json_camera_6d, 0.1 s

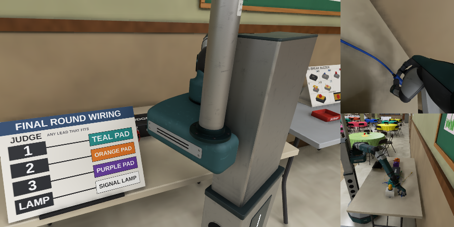R 232 -32 1437, 25 86 45, -20 -41 89, 0, tips 18 36 105, 19 58 107, 7 43 64. Base. Camera 583, 4 -91 -41
{"arm": {"position": [0.232, -0.032, 1.437], "rotation": [-0.949, 0.309, -0.069, -0.199, -0.413, 0.889], "gripper": 0.000, "thumb": [0.018, 0.036, 0.105], "index": [0.019, 0.058, 0.107], "middle": [0.007, 0.043, 0.064]}, "base": [0.000, 0.000, 0.000]}

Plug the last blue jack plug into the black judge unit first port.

{"arm": {"position": [0.195, -0.049, 1.405], "rotation": [-0.928, 0.352, -0.123, -0.267, -0.398, 0.877], "gripper": 0.000, "thumb": [0.019, 0.041, 0.102], "index": [0.020, 0.049, 0.102], "middle": [0.007, 0.044, 0.063]}, "base": [0.000, 0.000, 0.000]}
